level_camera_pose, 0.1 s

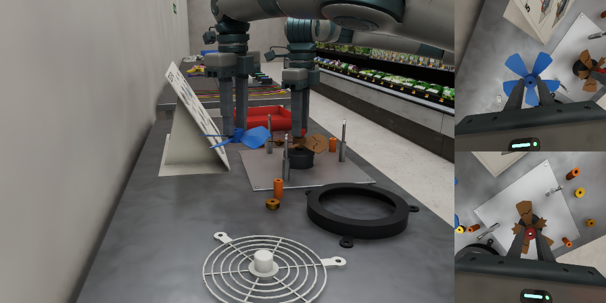R 185 266 957, 0 100 0, 57 0 82, 29. L 10 214 808, 0 100 0, 69 0 72, 33. Camera 1189, -1 32 95, 100 3 0
R546567489500600500557500582029 L503554452500600500569500572033

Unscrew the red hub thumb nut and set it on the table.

R546566489500600500497500600000 L503553452500600500569500572022
